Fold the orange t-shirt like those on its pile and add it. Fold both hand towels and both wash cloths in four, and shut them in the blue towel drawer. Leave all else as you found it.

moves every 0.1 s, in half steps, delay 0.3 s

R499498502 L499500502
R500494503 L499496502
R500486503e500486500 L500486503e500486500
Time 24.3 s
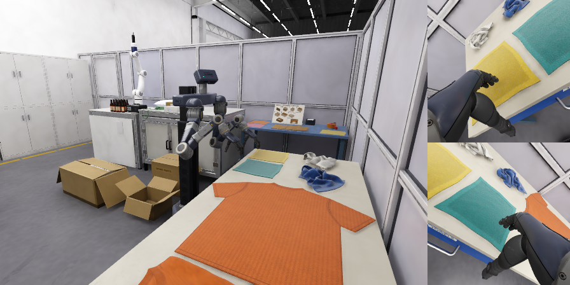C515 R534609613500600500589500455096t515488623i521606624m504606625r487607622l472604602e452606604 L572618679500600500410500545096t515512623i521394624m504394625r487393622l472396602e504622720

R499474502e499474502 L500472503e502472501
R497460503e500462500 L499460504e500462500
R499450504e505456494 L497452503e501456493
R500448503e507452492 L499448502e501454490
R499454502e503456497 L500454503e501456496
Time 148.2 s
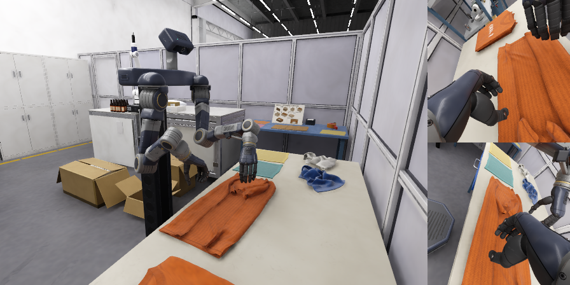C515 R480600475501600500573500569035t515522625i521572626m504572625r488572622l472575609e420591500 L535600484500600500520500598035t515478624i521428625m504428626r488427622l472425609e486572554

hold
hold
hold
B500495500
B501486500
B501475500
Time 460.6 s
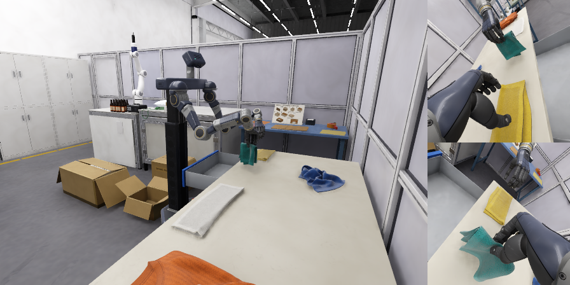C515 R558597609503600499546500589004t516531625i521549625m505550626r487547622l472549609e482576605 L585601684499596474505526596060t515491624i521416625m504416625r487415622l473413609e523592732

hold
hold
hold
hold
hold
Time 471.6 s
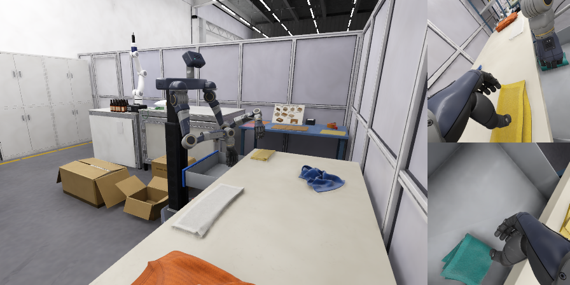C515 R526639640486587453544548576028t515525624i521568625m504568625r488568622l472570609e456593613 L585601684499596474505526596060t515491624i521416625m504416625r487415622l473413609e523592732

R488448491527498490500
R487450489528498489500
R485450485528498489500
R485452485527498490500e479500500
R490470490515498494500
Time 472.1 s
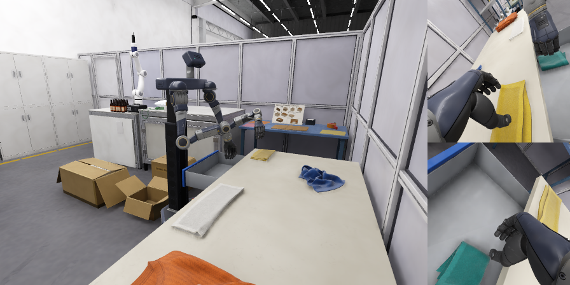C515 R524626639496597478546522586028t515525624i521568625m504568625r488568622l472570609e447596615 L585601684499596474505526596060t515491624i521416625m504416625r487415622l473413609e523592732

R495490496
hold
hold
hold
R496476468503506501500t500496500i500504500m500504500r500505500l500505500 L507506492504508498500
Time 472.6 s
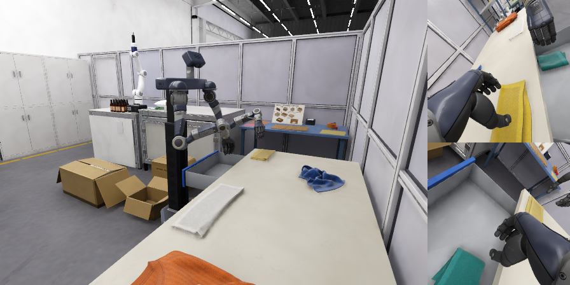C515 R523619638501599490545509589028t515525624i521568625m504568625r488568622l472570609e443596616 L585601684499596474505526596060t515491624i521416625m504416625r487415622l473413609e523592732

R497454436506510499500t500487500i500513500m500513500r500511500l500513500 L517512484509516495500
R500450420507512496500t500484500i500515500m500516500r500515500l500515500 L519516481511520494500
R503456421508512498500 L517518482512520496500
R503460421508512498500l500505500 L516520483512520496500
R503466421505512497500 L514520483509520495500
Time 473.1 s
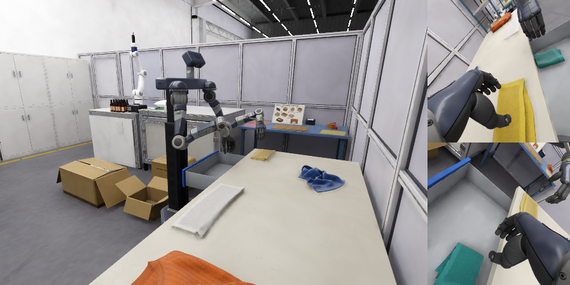C515 R523612627502600493551505586050t515515625i521579625m504579625r488579622l472582609e444594610 L588604681499598479515521597060t515491624i521416625m504416625r487415622l473413609e528589732

R504476418505510497500 L513522486509522495500
R506482418507508496500 L513524486511522494500
R509486416507506496500 L511526487511522494500
R510490413506504494500 L509526488511524494500
R512492412506502494500 L509528488511524494500
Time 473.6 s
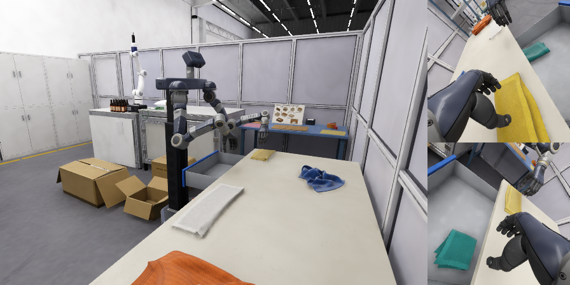C515 R524603605504600500559498581060t515509624i521584625m504585625r488584622l472587609e446589601 L592610677499599489535511593060t515491624i521416625m504416625r487415622l473413609e537583729

R511494419506502494500e511466458 L508528489508522494500
R507496451 L503518496504514495500
hold
L497498504500500500500
hold
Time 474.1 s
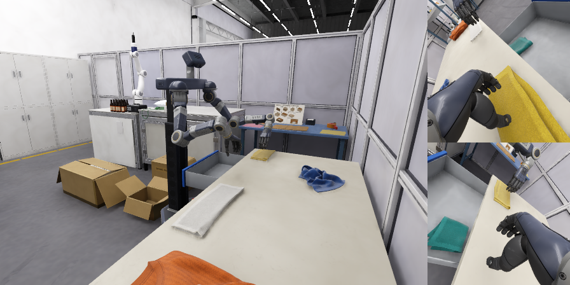C515 R528602584508599506561490579061t515509624i521584625m504585625r488584622l472587609e448581591 L595618674502600497553501585060t515491624i521416625m504416625r487415622l473413609e542578726

hold
hold
hold
R499500503
hold
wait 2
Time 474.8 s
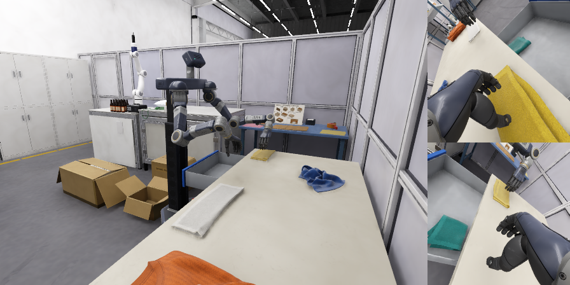C515 R528602584508600505561491579061t515509624i521584625m504585625r488584622l472587609e448581591 L595618675502600497553501585060t515491624i521416625m504416625r487415622l473413609e542578726

L501520497502504499500
L503542494504508498500
L503550496
L500546500
L498532501499502498500
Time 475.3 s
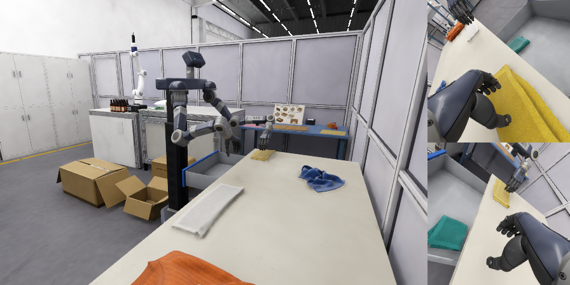C515 R528602584508600505561491579061t515509624i521584625m504585625r488584622l472587609e448581591 L595622674503600498555500583060t515491624i521416625m504416625r487415622l473413609e543577725

L498516501
L498508501
L499510503
L499510503t500499500
hold
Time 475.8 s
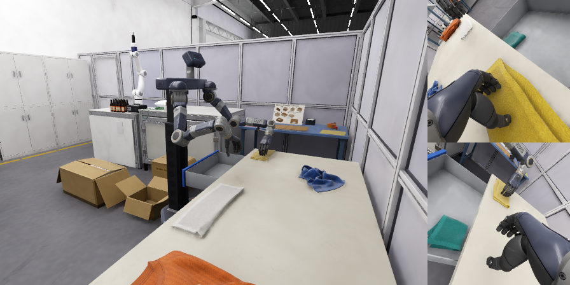C515 R528602584508600505561491579061t515509624i521584625m504585625r488584622l472587609e448581591 L596630674503600498557500582060t515491624i521416625m504416625r487415622l473413609e543577724

Li500500501
hold
Lt499495500i500505500m500504500r500504500l500505500
Li500504500m500505500r500505500l500506500
Lt500495500i500504500r500505500l500505500
Lt500495500i500505500m500505500r500505500l500505500
L497508504i500505500r500505500l500506500
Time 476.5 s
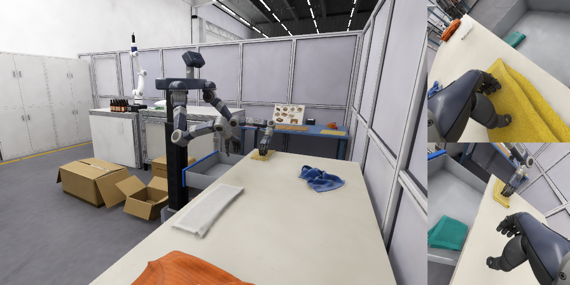C515 R528602584508600505561491579061t515509624i521584625m504585625r488584622l472587609e448581591 L596630674503600498557500582058t515490624i521417625m504417625r487417622l473416609e543577724

Lt500495500i500505500m500505500r500505500
Lt500495500i500505500m500504500r500505500l500505500
Li500505500m500504500r500506500l500505500
Lt500495500i500505500m500504500r500506500l500505500
Lt500495500i500505500m500504500r500506500l500505500
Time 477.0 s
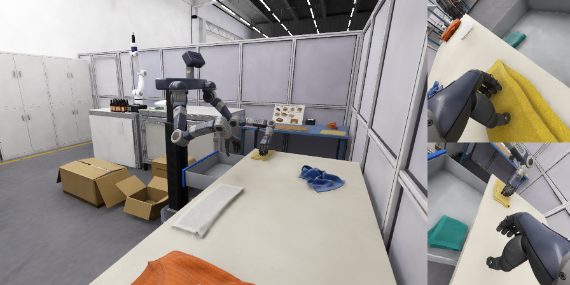C515 R528602584508600505561491579061t515509624i521584625m504585625r488584622l472587609e448581591 L596630673504600498557500582049t515487624i521421625m504423625r487425622l473424609e543577724

Lt500495500i500505500m500504500r500506500l500505500
Lt501495500i500505500m500504501r500506500l500505500
Lt501494500i500505500m500504501r500506500l500505500
Lt501494500i500505500m500505500r500506500l500505500
Lt500494500i500505500m500505500r500506500l500505500
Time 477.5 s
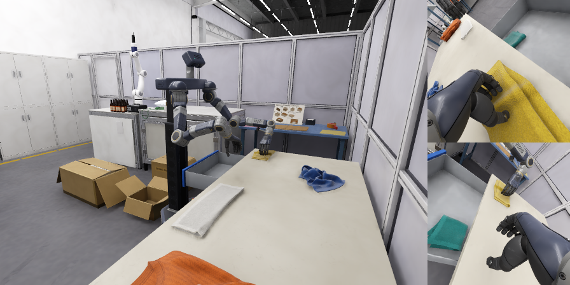C515 R528602584508600505561491579061t515509624i521584625m504585625r488584622l472587609e448581591 L596630673504600498557500582040t514482625i521427625m504428625r487434622l473432609e543577724

Lt500494500i500505500m500505500r500506500l500504500
Lt500493500i500505500m500505500r500506500l500505500
Lt500493500i500506500m500505500r500506499l500505500
Lt501493500i500506500m500505500r501507499l500505500
Lt501492500i500506500m500505500r501506500l500505500
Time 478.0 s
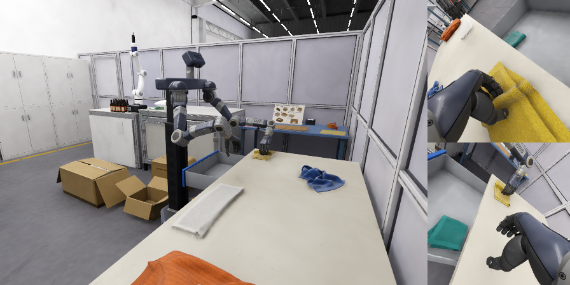C515 R528602584508600505561491579061t515509624i521584625m504585625r488584622l472587609e448581591 L596630673504600498557500582027t514477625i521433626m504435625r487443622l473440609e543577724

Lt501491499i500506500m500505500r500505500l500505500
Lt500496499i500506500m500505500r500504500l500505500
Li500507500m500506500l500504500
Lt500498499i500508499m500506499
Li500508498m500506499
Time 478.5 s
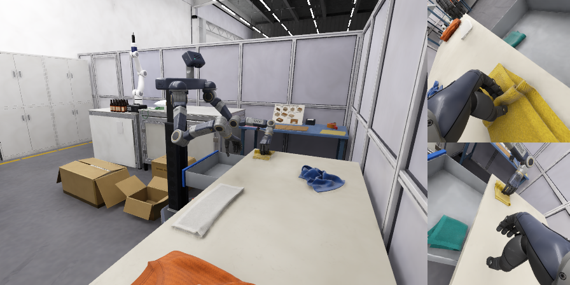C515 R528602584508600505561491579061t515509624i521584625m504585625r488584622l472587609e448581591 L596630673504600498557500582014t515470625i521441626m504441626r487451622l473448609e543577724

Li500503499m500507499
hold
Lt500494499i500502499m500501499
Lt502480495i500509497m501504497
Lt503467488i499516493m501508495
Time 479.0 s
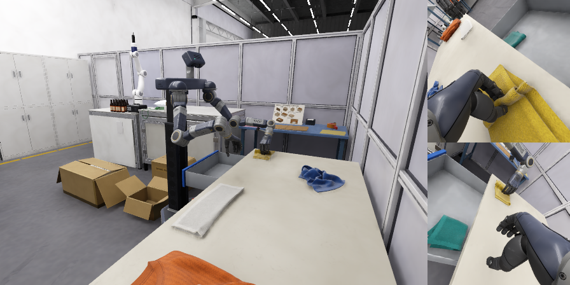C515 R528602584508600505561491579061t515509624i521584625m504585625r488584622l472587609e448581591 L596630673504600498557500582010t515472625i521447626m504447626r488453622l473451609e543577724

Lt505459481i498522490m501511494
hold
Lm500512494
Lt505461481i498521490
Li498522490
Lt505460481m503512495
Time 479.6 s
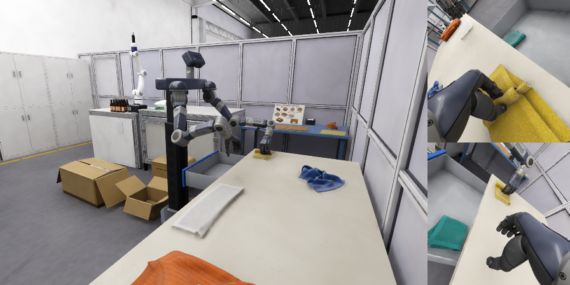C515 R528602584508600505561491579061t515509624i521584625m504585625r488584622l472587609e448581591 L596630673504600498557500582004t515468624i521449626m505448625r487453622l473451609e543577724

Li498523489
Lm503512495
Lt506459480m502513494
hold
hold
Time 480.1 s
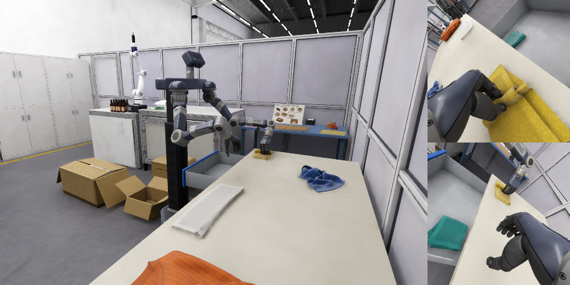C515 R528602584508600505561491579061t515509624i521584625m504585625r488584622l472587609e448581591 L596630673504600498557500582003t515468625i521449626m504449626r487453622l473451609e543577724

Lt505458480i497523489
hold
hold
Lt506457479m504513493
Li497523488
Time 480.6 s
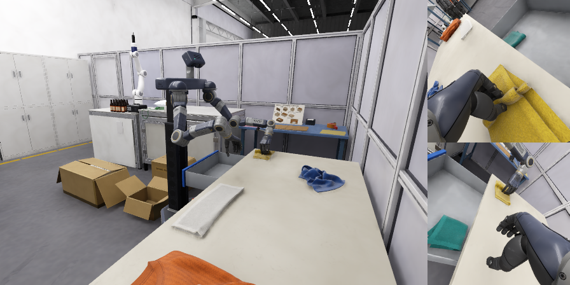C515 R528602584508600505561491579061t515509624i521584625m504585625r488584622l472587609e448581591 L596630673504600498557500582003t515468625i521450626m502450626r488453622l473451609e543577724

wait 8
L497494504
L497476504
L497464504
L497458504
L496456502
L498456501
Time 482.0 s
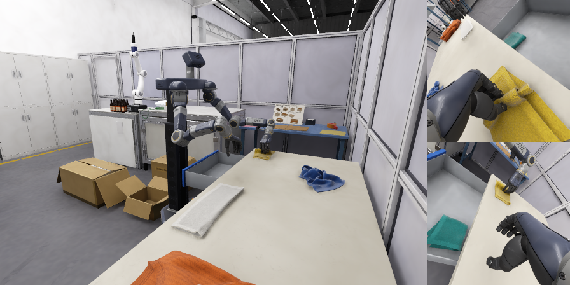C515 R528602584508600505561491579061t515509624i521584625m504585625r488584622l472587609e448581591 L596626674503600498557499582003t515468625i521450626m502450626r488453622l473451609e543577725

L498458501
L497460504
L494460506
L494460506
L492460506
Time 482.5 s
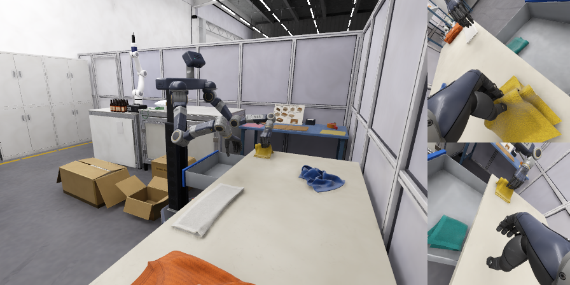C515 R528602584508600505561491579061t515509624i521584625m504585625r488584622l472587609e448581591 L596614674504600498557500583003t515468625i521449626m502450626r488453622l473451609e544576725

L493460508
L493460508
L491460509
L490460510
L490464510
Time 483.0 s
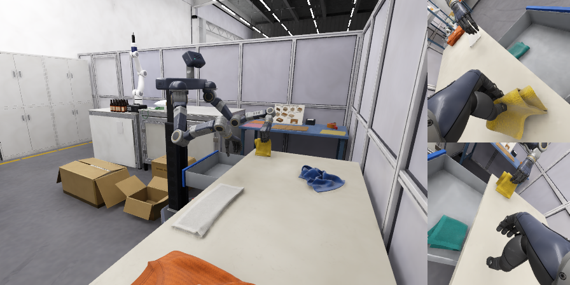C515 R528602584508600505561491579061t515509624i521584625m504585625r488584622l472587609e448581591 L594604676504600498556499583003t515468625i521449626m502450626r488453622l473451609e545575726

L494478506
L496492502
hold
hold
hold
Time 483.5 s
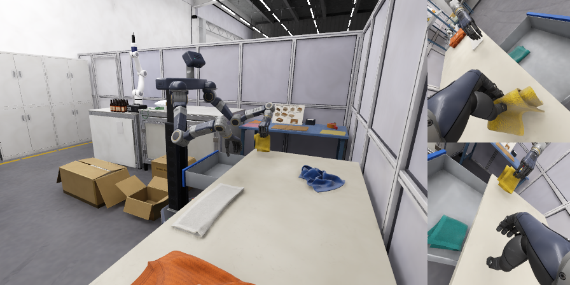C515 R528602584508600505561491579061t515509624i521584625m504585625r488584622l472587609e448581591 L593596677504600498556500583003t515468625i521449626m502450626r488453622l473451609e546575726

hold
hold
hold
hold
hold
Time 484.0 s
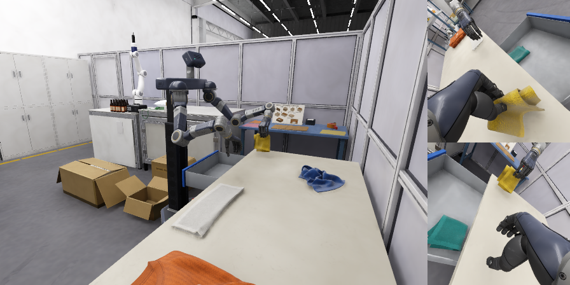C515 R528602584508600505561491579061t515509624i521584625m504585625r488584622l472587609e448581591 L593596677503600498556500583003t515468625i521449626m502450626r488453622l473451609e546574726

hold
hold
hold
hold
hold
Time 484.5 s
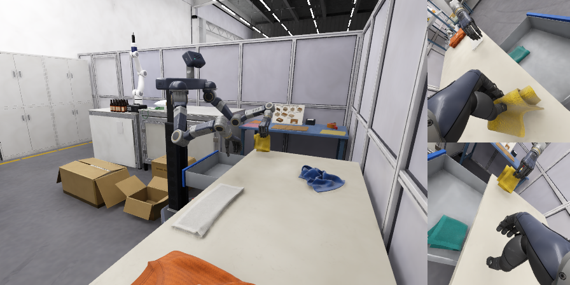C515 R528602584508600505561491579061t515509624i521584625m504585625r488584622l472587609e448581591 L593597677503600498556500583003t515468625i521449626m502450626r488453622l473451609e546575726

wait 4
L487498523507498496500e494508519
L475498546514496492500e487516543
L470500555517494489500e484518554
L469502553517494489500e484514554
L469504548516494491500e484512550
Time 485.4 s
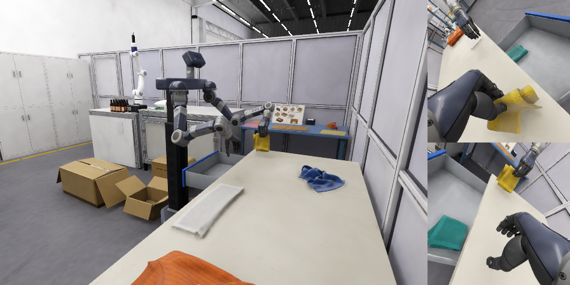C515 R528602584508600505561491579061t515509624i521584625m504585625r488584622l472587609e448581591 L590597682506600503555494583003t515468625i521450626m502450626r488453622l473451609e544576730

L468504547516496491500e483510545
L467504545517496489500e483510543
L467506545518494488500e482508542
L466510546519496490500e480506547
L463516549519496490500e477502551
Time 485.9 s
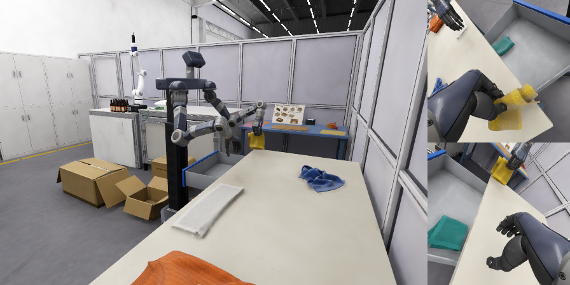C515 R528602584508600505561491579061t515509624i521584625m504585625r488584622l472587609e448581591 L582598696516597519549475583003t515468625i521450626m502451626r488453622l473451609e539580744

L463520549521496489500e475502554
L461524546521496489500e474500553
L462530543521496489500e473496551
L464532540520496487500m503512494e475492550
L470534532522496486500e480492543
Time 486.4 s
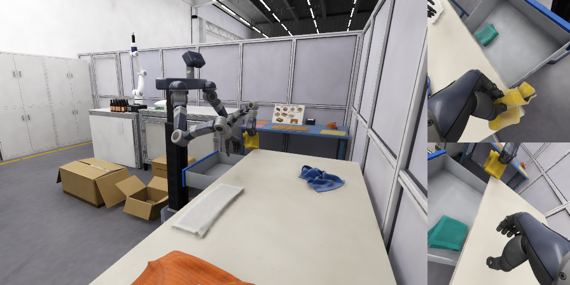C515 R528602584508600505561491579061t515509624i521584625m504585625r488584622l472587609e448581591 L573602709526589538542455579003t515468625i521450626m502451626r488453622l473451609e531582758

L473538526521496489500m502513493e486490533
L479544516521496489500e494488523
L481550508520496487500e500490516
L484558504518496488500e498498505
L488562504518496488500
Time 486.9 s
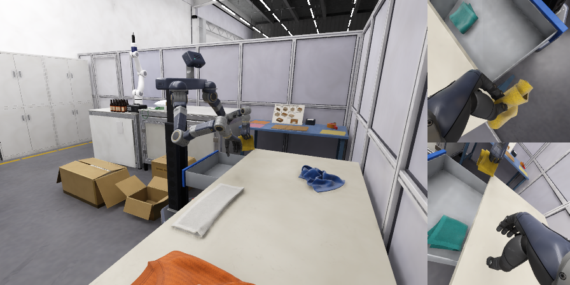C515 R528602584508600505561491579061t515509624i521584625m504585625r488584622l472587609e448581591 L566612718534576555533435569003t515468625i521450625m505450626r488453622l473451609e526580769

L491554500517498489500
L493542495515498490500
L487528480513498491500
L478518464510500493500
L471512450509500495500
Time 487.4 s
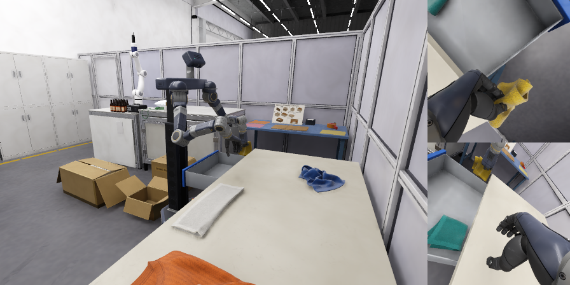C515 R528602584508600505561491579061t515509624i521584625m504585625r488584622l472587609e448581591 L564627718539562568523421558003t515468625i521450625m504451626r488453622l473451609e525581768

L466512441509500495500
L465514439508500494500
L467516443508498494500
L473520453506498494500
L478528459504500495500
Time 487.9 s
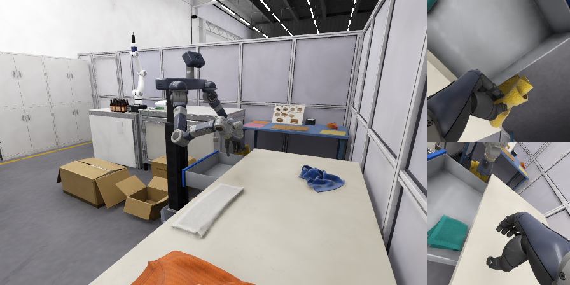C515 R528602584508600505561491579061t515509624i521584625m504585625r488584622l472587609e448581591 L556631705542553574518416550003t515468625i521450625m504451626r488453622l473451609e530585754

L484538466
L485544467501500497500
L486548466501500497500
L487548468501500497500
L491550471501500497500
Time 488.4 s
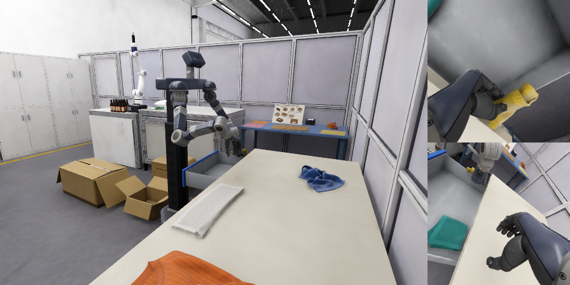C515 R528602584508600505561491579061t515509624i521584625m504585625r488584622l472587609e448581591 L551640693543548576514413547003t515468625i521450625m504451626r488453622l473451609e530587741

L493550470
L493548470
L495542469
L492532464
L488524457
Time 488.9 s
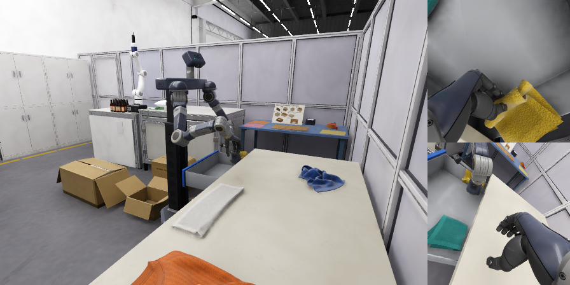C515 R528602584508600505561491579061t515509624i521584625m504585625r488584622l472587609e448581591 L549653684544546577513412546003t515468625i521450625m504451626r488453622l473451609e530588730

L486516449
L484510449
L489504467
hold
hold
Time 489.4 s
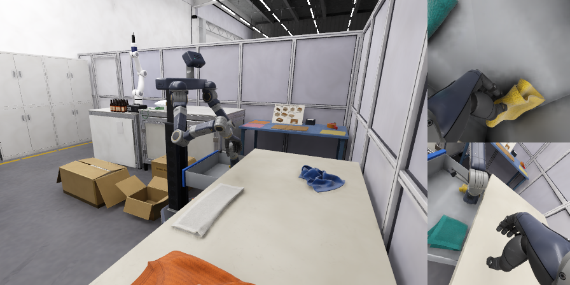C515 R528602584508600505561491579061t515509624i521584625m504585625r488584622l472587609e448581591 L546660672544546577513412546003t515468625i521450625m504451626r488453622l473451609e530586715

hold
hold
hold
L500498504
hold
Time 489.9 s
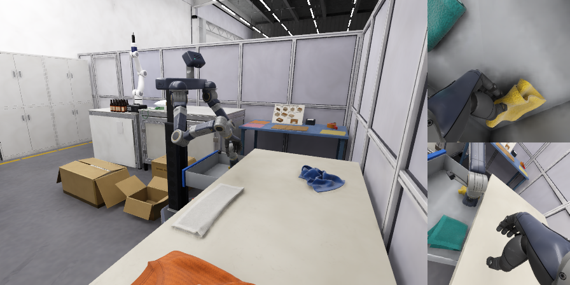C515 R528602584508600505561491579061t515509624i521584625m504585625r488584622l472587609e448581591 L545660670544547577513412546003t515468625i521450625m504451626r488453622l473451609e529586713

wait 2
Lt504460482i497519491m501510495r500498500l499498500
L498498501498500501500t502477492i499503498m500498498r499490501l499493501
L497498499t500498498i499489500m500490498r500485500l499484501
L497498499498500501500t499506499i499483500m499486500r500485500l500482500
L500498500498500501500t499509499i499485498m500485499r501491499l500489499
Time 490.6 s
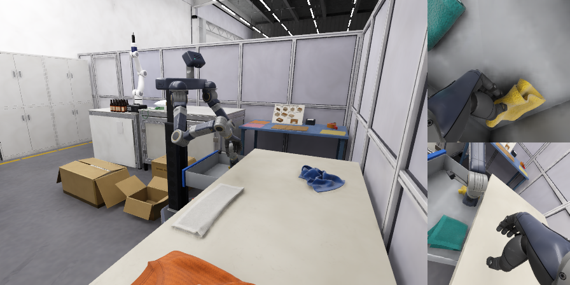C515 R528602584508600505561491579061t515509624i521584625m504585625r488584622l472587609e448581591 L545660670544547577513412546003t516468625i522450626m505450626r487452622l472450609e530586714

L500498500496500502500t500509500i500488498m500488500r500492500l501493499
L498498501t500503500i500497500m500495500r500495500
L498498501498502501500i500501501m500500501
L498498501t500499500m500502500
L498498501497500499500t500499500
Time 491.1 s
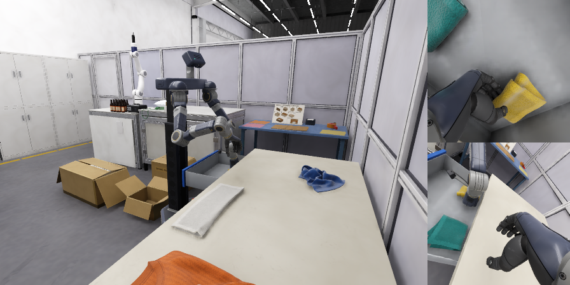C515 R528602584508600505561491579061t515509624i521584625m504585625r488584622l472587609e448581591 L545660670543549575514414548030t515475624i521430624m504430625r488434622l472431609e530586715

L497498499
L498498501496500502500
L498498501
hold
hold
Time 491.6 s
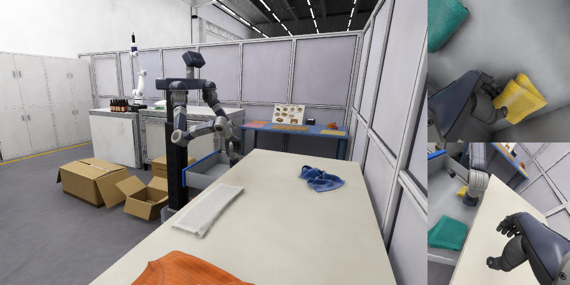C515 R528602584508600505561491579061t515509624i521584625m504585625r488584622l472587609e448581591 L545660669544551574515414550028t515475624i521432626m504432625r487432622l473430609e530586716

hold
L488496482495500503500
L476492463488502507500
L475486461481502508500
L478480468480502509500
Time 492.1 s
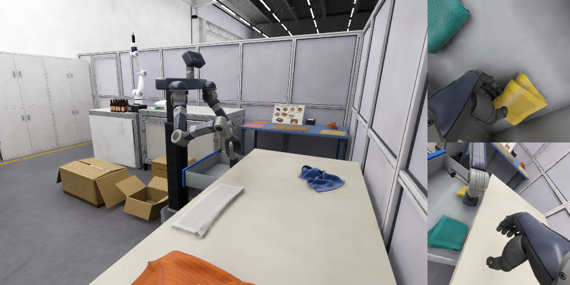C515 R528602584508600505561491579061t515509624i521584625m504585625r488584622l472587609e448581591 L544659667543553573516416552028t515475624i521432626m504432625r487432622l473430609e529586715

R499498503 L480470479479502511500
L482460487475504513500
L487448493473504512500
L489442497474502514500
L489444501474502514500
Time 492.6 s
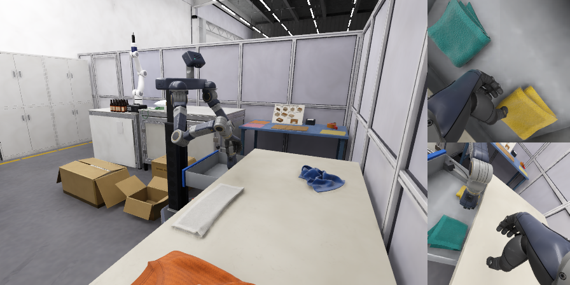C515 R528602584508600505561491579061t515509624i521584625m504585625r488584622l472587609e448581591 L538653659539570560525430566028t515475624i521432626m504432625r487432622l473430609e529588720

L492446506476502515500
L497448511476502515500e486508542
L499450512476502515500
L500450513476502515500
L502448517475502516500
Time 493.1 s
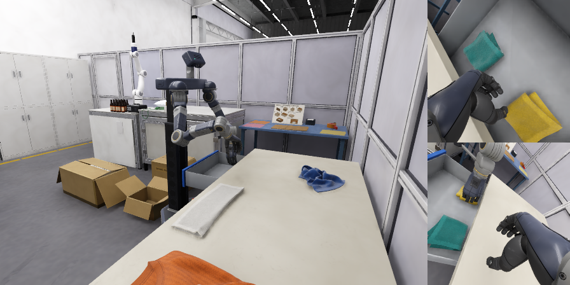C515 R528602584508600505561491579061t515509624i521584625m504585625r488584622l472587609e448581591 L535639658529587539535452581028t515475624i521432626m504432625r487432622l473430609e524591733

L501450520475502518500
L505450522476504515500
L507450526476504515500
L508452528479502516500
L506470520487500509500
